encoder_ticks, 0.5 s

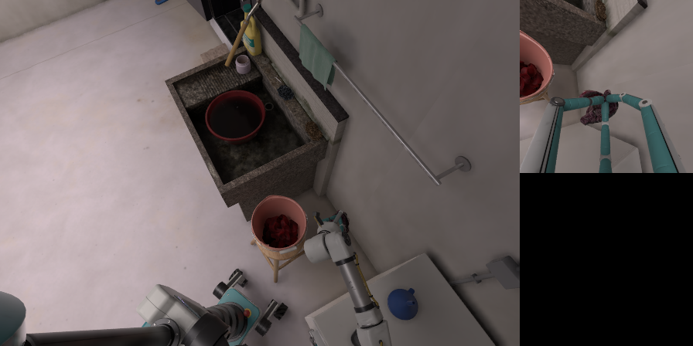R joints 67 56 -67 116 -136 72 -63, 631 -197 1014, 69 4 -72, 40 -85 34, 2, tips 0 -11 196, 8 1 200, -4 -1 199. Torso joints 416. Base. Camera 211 -248 2230, 29 32 -90, 60 -79 -9
2811,2687,1285,3367,498,2871,1326,2,0,-11,196,8,1,200,-4,-1,199,416,0,0,2048

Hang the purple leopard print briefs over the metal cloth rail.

2815,2677,1284,3370,492,2885,1332,68,0,21,181,-43,-25,166,45,-25,165,416,4,114,2042
